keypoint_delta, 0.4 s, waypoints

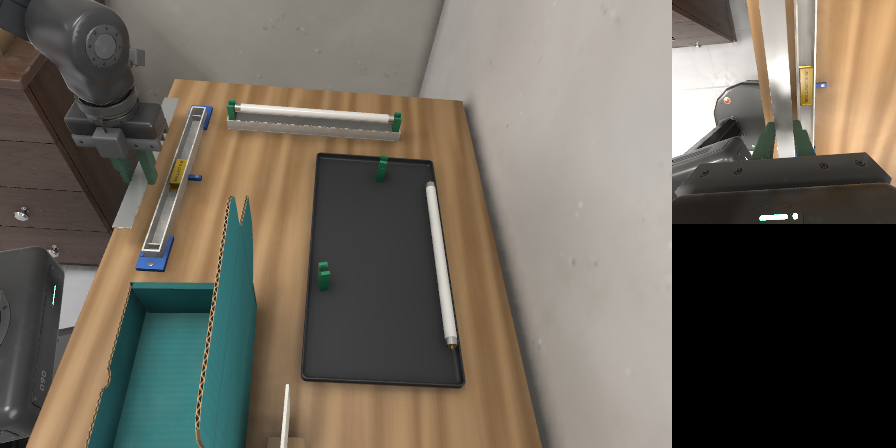R -262 507 454, 0 100 0, 100 0 -2, 25. Camera 567, 6 80 59, 100 -7 0

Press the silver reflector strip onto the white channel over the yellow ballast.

R501503499512501501490501502
